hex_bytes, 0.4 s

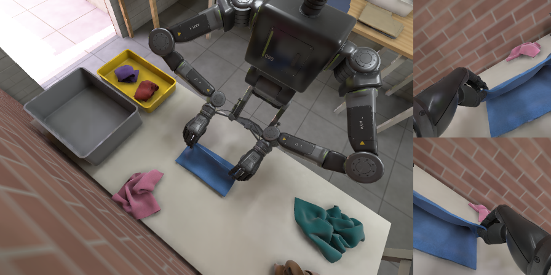R -3 817 346, -26 86 -44, -51 -51 -69, 0, tips 17 46 122, 16 59 126, 3 52 125, -12 49 122, -27 51 109. L 170 816 219, -42 85 -32, 51 51 69, 0, tips 17 -48 121, 24 -55 126, 4 -53 125, -13 -48 122, -27 -50 109. Base. Camera 892, 6 90 42, 100 -7 0

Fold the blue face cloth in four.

7FF6E185779E7FD7FEFFF8008008008008008008008008008008008008008008007F992985B8677E6816FFF800800800800800800800800800800800800800800800800800800
